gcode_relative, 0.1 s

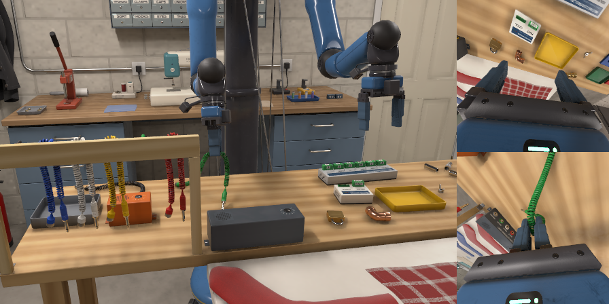R 457 -292 138, 31 -5 -95, -83 47 -30, 13. L 627 109 227, 14 0 -99, 0 100 0, 94. Base. Camera 1419 -595 498, -89 31 -34, 33 94 0

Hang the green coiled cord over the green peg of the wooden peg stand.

T1 G91 G1 X2.1 Y-4.1 Z24.0 A-0.9 B-3.1 C0.9 S0.0
